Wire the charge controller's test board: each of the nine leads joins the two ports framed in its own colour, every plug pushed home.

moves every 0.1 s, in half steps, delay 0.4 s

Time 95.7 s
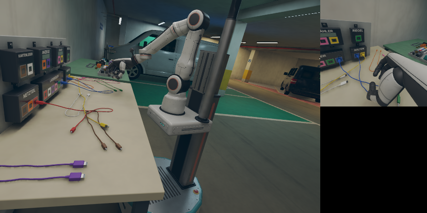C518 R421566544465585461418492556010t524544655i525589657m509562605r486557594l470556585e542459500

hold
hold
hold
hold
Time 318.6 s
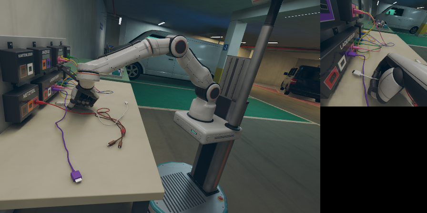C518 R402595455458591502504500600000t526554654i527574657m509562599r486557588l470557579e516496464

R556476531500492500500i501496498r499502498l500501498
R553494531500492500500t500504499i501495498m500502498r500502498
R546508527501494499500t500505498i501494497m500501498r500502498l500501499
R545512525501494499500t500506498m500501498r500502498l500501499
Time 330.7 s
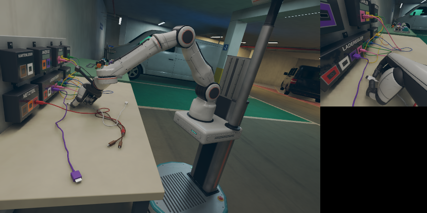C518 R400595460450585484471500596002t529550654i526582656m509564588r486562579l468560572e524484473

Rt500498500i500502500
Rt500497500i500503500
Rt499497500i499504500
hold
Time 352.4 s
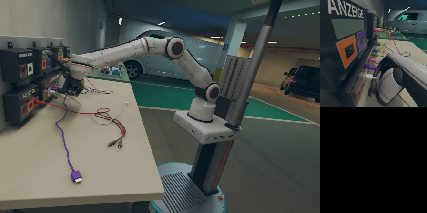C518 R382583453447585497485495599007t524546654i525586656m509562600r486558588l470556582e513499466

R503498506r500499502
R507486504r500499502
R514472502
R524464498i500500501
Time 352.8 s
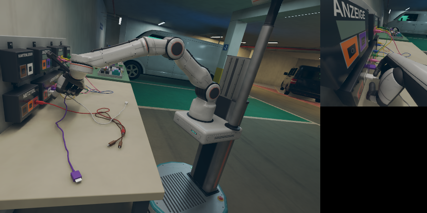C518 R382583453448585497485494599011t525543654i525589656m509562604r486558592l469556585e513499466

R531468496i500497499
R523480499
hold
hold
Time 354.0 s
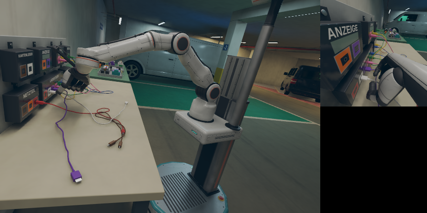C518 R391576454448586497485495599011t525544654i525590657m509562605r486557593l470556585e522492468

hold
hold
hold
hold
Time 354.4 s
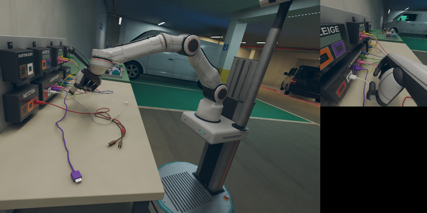C518 R400575456448585496485495599011t525544654i525590657m509562605r486557593l470556585e530492470

hold
hold
R506490500506488500500t499504500i500495500
R514484497511474500500t500503499i501496498l501500499
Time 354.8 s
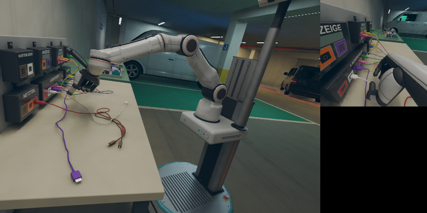C518 R399576456448585497485495599011t525544654i525590657m509562605r486557593l470556585e530492470

R527482495514462500500t501513495i502487494m500500497r500500497l501500497
R539484493516456498500t500502500i500498500m500500501r500500501l501500500
R551486490516452498500t500505498i501494498m500500499r500500499l500500499
R558488488514450497500t499495503i499504503m500500502r500500502l500500502
R565492487513446495500l500500501
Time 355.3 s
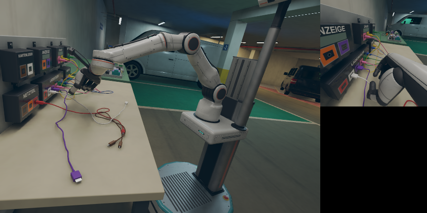C518 R401574456449586495472489595006t525547654i525586656m509562605r486557593l470556584e535485473

R570492487511444494500
R577494485510444495500
R579494483508444494500
R582498483507442493500
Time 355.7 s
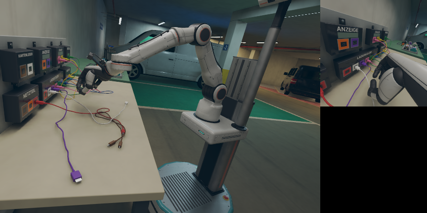C518 R412571453454588486439480576000t525551653i526583655m509562605r486557593l470556584e549473480

R582498483505444491500
R583502485501448490500
R582502483497450489500
R577508485495454487500
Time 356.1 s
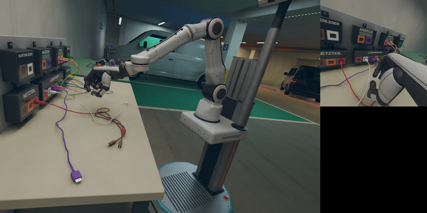C518 R427571448464590477414477547004t524548654i525584656m509562605r486557594l470556585e560466487

R569512485495456487500
R563518485498454487500
R558518485502452489500
R548522487505452489500
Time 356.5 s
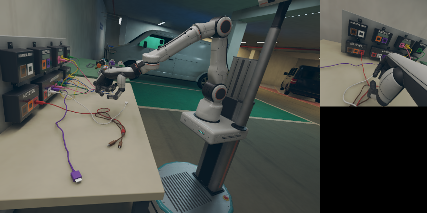C518 R447571443481593468402482508004t524548654i525585656m509562605r486557594l470556585e572461495

R535526489507456487500
R520528494504466487500
R507522498503478491500
R500512500501488496500
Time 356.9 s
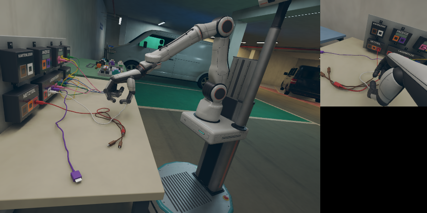C518 R464575439503594465405491469004t524548654i525585656m509562605r486557594l470556585e573461497

R499504499
hold
R499498501500500500500
hold
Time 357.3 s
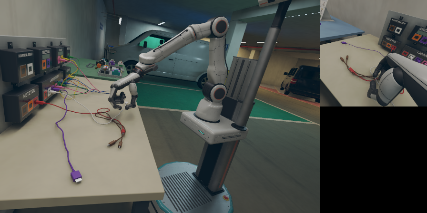C518 R469580438516594471414499449004t524548654i525585656m509562605r486557594l470556585e567462496

hold
hold
hold
hold
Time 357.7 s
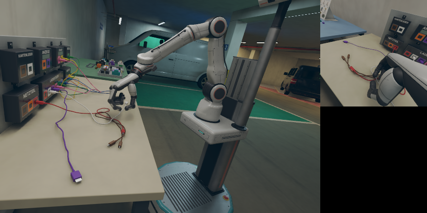C518 R469581438518594471415500447004t524548654i525585656m509562605r486557594l470556585e565463496

R503498500
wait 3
R504516487
R505532474
R508540469
R506538473
R505538486
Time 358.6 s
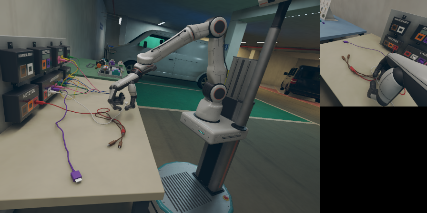C518 R469581437518594471415500448004t524548654i525585656m509562605r486557594l470556585e566463496

R501536496
R501526501
R501516501
Rt500504500i500499501
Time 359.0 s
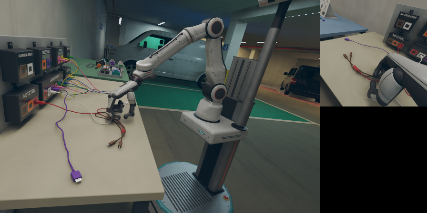C518 R470591431518594472415501447004t524548654i525585656m509562605r486557594l470556585e559465492

Rt500506500i500498502
hold
Rt500504500i499503502
Rt500503500
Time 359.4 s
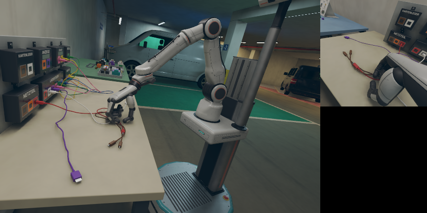C518 R470594430517594471415499447003t524548654i526583654m509562605r486557594l470556585e557466492

R506510503t500503500
Rt500503500
Rt500504500
hold
R504508501500500497500t500503500
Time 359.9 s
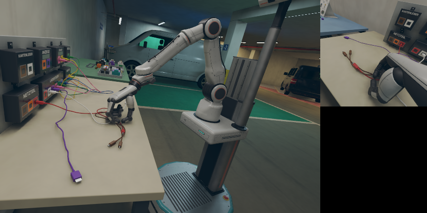C518 R470594431517594471415499448000t524555654i526583655m509562605r486557594l470556585e557466492

Rt500503500
Rt500504500
Rt500499500i499502502
Rt500501499i499499501m500500499r500500499l500500499
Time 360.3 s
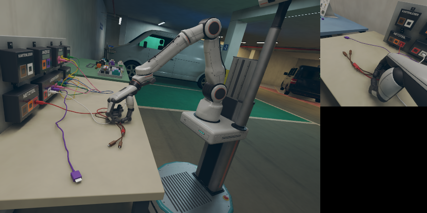C518 R470594431517594470415499447000t524560654i526583655m509562605r486557594l470556585e557466492

Rt500501500i499501502m499500500r499500500l500499500
R503498503t500503500i500498502m500500501l501500500
R504486504t500500499i500500501m500500499l501500500
R503480503t501504498i501496499m500500496r500501496l501501497
R501476501t501507496i501493497r500500496l501500496
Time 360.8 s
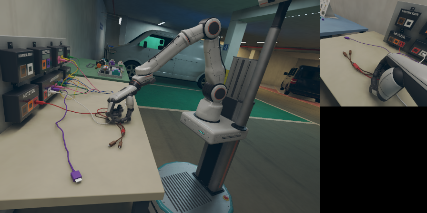C518 R470594430517594470415499447000t524561654i526583654m509562605r486557593l470556584e557466492

Rm500500495r500500496l501500496
R501492501m500500495r500500496l501501496
Rt500502499i500497499r500501496l501501496
Rt500497500i500501500m500500496r500501496
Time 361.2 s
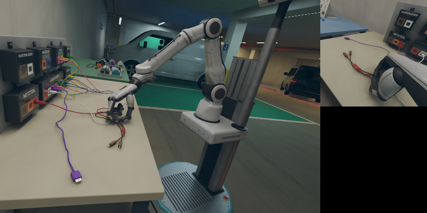C518 R470592431518594470415500448000t524563654i526582656m509562604r486557593l470556584e559465492

R504498501m500500497l500500498
R514496511t500492501i500505501m500500499r500500501l501500500
R520492519t499482502i498511501m500500503r500500503l501499503
R516492515t499476503i497515501r500498505l501497504
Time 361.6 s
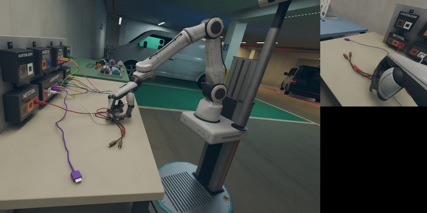C518 R470590431518594471415500447000t524564653i526581655m509562598r486557587l470557579e560465493

R507496507t499480502i498512500m500500509r500498504l501498504
Rt500489501m500500508r500500503l500500503
Rt500497499i500501500r500501502l500500502
Rt500500498r500501502l500500502
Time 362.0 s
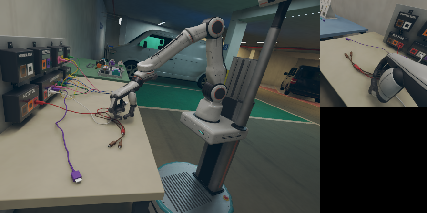C518 R472589433518594471415500448000t524555655i526586656m509562596r486557587l470557578e562464494

Rr499501502l500500502
hold
Rl500501501
R500498500500502500500t500502500i500498500r500500501
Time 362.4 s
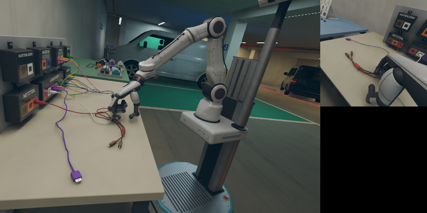C518 R473589433518594471415500447022t523536655i524597657m509562605r486556592l470555583e563464494

R503488494499514501500i500497499m500500499r501500500l500501499
R507476487497528503500i500498500m499500500l501500500
R511470474494540503500t501502499i501498499m500500499r500500499
R512472461494544503500t501501500i500500501m500500501r499500500
R513476452499538507500i499500500
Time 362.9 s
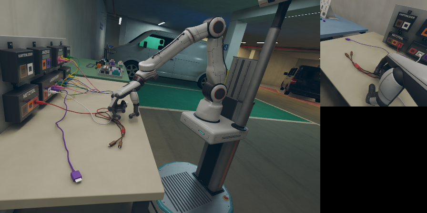C518 R473588433517594469413500451020t523537655i524596657m509562605r486557594l469556585e565463494

R512476443505530513500i499500500
R511478439505526513500
R511480439503528511500
R511484439496534507500
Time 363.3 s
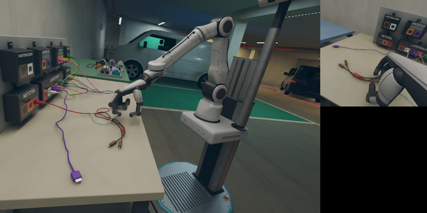C518 R474583425504593464402496480018t524539654i524595657m509562605r486557593l470555585e575460494

R509484437490540505500
R509488437487544502500
R511492439486546500500
R509494440486550500500
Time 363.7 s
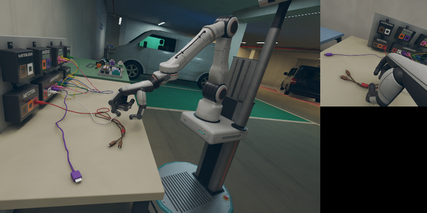C518 R475579413490594467401489499018t524539655i524595656m509561606r486557593l470555585e578460491

R508496442486552500500
R508500445486552500500
R510504449486552500500
R509510456484554499500
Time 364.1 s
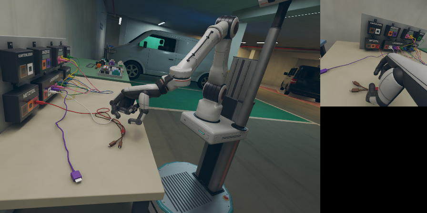C518 R477577399476590464407489535018t524539655i524595656m509561606r486557593l470555585e576462482

R506514464486552498500
R504516479490540499500
R503514491494526500500
R500508500496514499500
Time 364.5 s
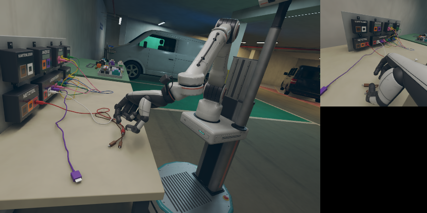C518 R478577386459586469433495574018t524539655i524595656m509561606r486557593l470555585e571471462

R500502500499506499500
hold
R500500503
hold
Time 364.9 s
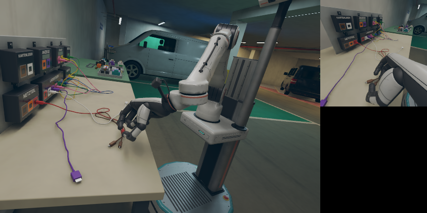C518 R479581383453585474452500587018t524539655i524595656m509561606r486557593l470555585e568477453

hold
hold
hold
hold
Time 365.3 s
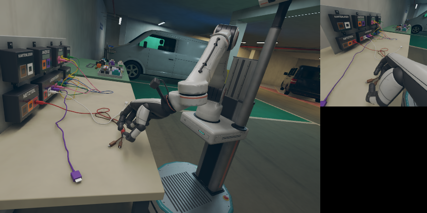C518 R479581383453585475452500588018t524539655i524595656m509561606r486557593l470555585e568477452

hold
R502498504
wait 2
R500498503
R497502503
R480522506
R463544507500502500500
R466546507
R480536503
R493526502
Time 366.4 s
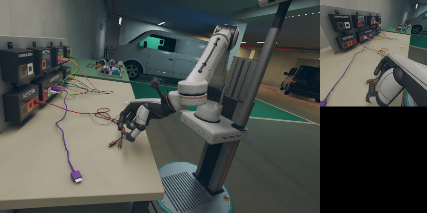C518 R479581383453585475452500588018t524539655i524595656m509561606r486557593l470555585e568477452

R499522501
R500518503
R500514503
R500508503
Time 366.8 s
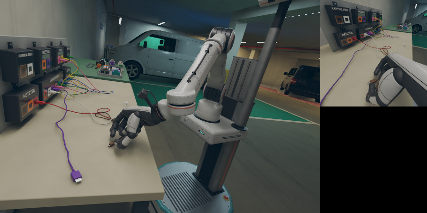C518 R472591384453585476453500588018t524539655i524595656m509561606r486557593l470555585e563483448

R503506503t499499500
Rt499502501i500498501
Rt499504501i500496501
hold
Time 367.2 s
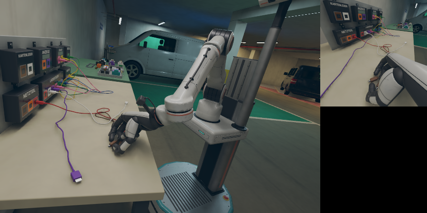C518 R472595384453585475453500588018t525539654i524595656m509561606r486557593l470555585e562484447

Rt499504500i500496501
Ri500496501
Ri500495501
Rt499502500i500495500
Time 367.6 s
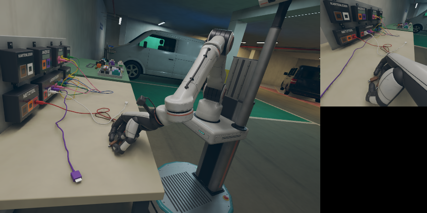C518 R472595384453585475453500588016t525540655i524593656m509561606r486557593l470555585e562484447

Rt499503500i500495500
Rt499503500i500495500
Rt499503500
Rt499499500i500500501
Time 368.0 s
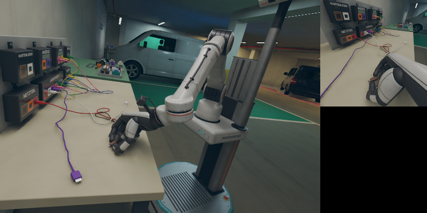C518 R472595384453585475453500588009t525544654i525587656m509561606r486557593l470555585e562484447

Rt500507497i501494497m500500498r500500498l500500498
Rt501514494i503487493m500499495r500500496l500500496
Rt501519492i503482491r500500496l501500496
Rt501517493m500500495r500500496l501501496
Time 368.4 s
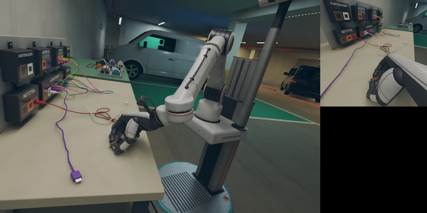C518 R472595384453585475453500588005t525546654i525583656m509561606r486557593l470555585e562484447

Ri503485493m500500495r500501496l501501496
Rt501516493i503485492r500501496
Rt501517493i503484492m500500496r500501496l501501497
Rm500500496r500501496l500501497
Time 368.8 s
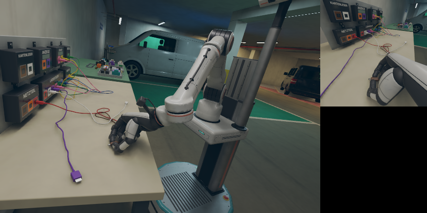C518 R472595384453585475453500588000t526551652i526579654m509561601r486557590l470556581e562484447

hold
Rt501518492i504483491m500501496r500501497l500501497
hold
Rm500501497r499502498l500501498
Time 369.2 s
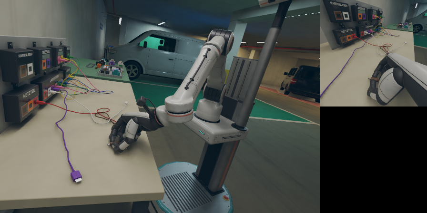C518 R472595384453585475453500588000t526551653i526579655m509561596r486557585l470557577e562484447

Rm500502498r499502498
hold
hold
hold
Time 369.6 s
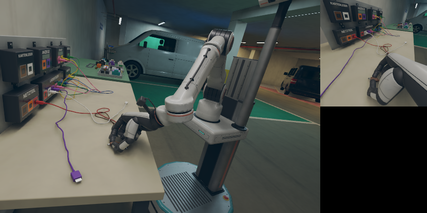C518 R472595384453585475453499588000t526551653i526579656m509562591r486558582l469558574e562484447

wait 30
R500486503
R500468503499498499500
R500454503497490500500t501517492i503483491r500502499l500501499
R500450506500482500500t500512495i502487494m500501499r500502498
R499448504500478500500t500509496i500490495m500501498l500501499
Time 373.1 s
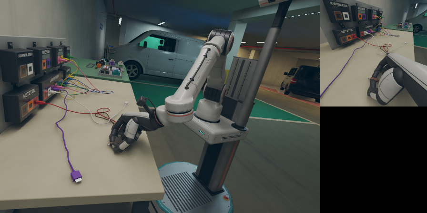C518 R472595384453585475453499588000t526551654i526579656m509564589r486560580l469559573e562484447

R497448503500476500500t501511496i497489494m500500499
R496452504500476500500t502513495i502487493
R494454503500476500500t502515493i503485491l501499501
R493454502499474501500t502517492i503483490m500500501r500500501
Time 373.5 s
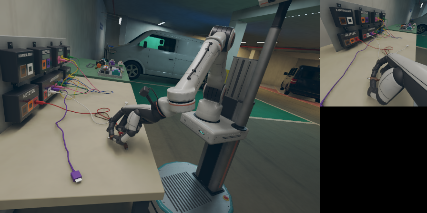C518 R472587384455585472446500584000t525552654i531578657m509564589r486561579l468560572e564479452

R492456500499474501500t502518491i502482489
R486470500500474500500
R479484496500474500500
R476490494500474500500t503516492i500483490r499500499
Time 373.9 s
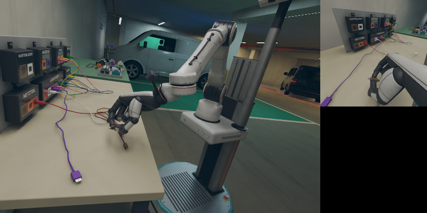C518 R471577384462585464432500573000t524552654i527579657m509564588r486562578l468560571e568472461

R476492491500474500500t503518491i500482489
R477504487499476501500
R478518479499476501500
R481526477499476501500
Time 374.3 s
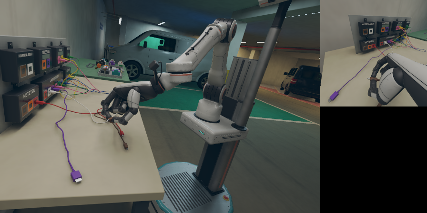C518 R467570382471585456417500555000t524552654i530579657m509564589r486561580l469559572e569468469

R480530478499476501500
R483552484499474501500
R487576488500470500500
R496578496499480499500
